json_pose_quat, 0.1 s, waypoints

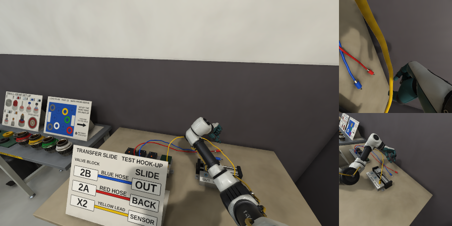R 422 -611 154, -45 -53 -72, 75 -66 2, 16, tips 15 25 124, 15 69 125, 7 44 75, -10 40 66, -21 39 59. Base. Head -31 28. Camera 78 -53 654, 74 -46 -49, -52 -85 1
{"arm": {"position": [0.422, -0.611, 0.154], "rotation": [0.161, 0.846, 0.381, -0.336], "gripper": 0.016, "thumb": [0.015, 0.025, 0.124], "index": [0.015, 0.069, 0.125], "middle": [0.007, 0.044, 0.075], "ring": [-0.010, 0.040, 0.066], "little": [-0.021, 0.039, 0.059]}, "base": [0.000, 0.000, 0.000], "head": [-0.550, 0.491]}

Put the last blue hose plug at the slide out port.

{"arm": {"position": [0.403, -0.612, 0.062], "rotation": [0.138, 0.862, 0.336, -0.352], "little": [-0.021, 0.040, 0.059]}, "head": [-0.555, 0.491]}
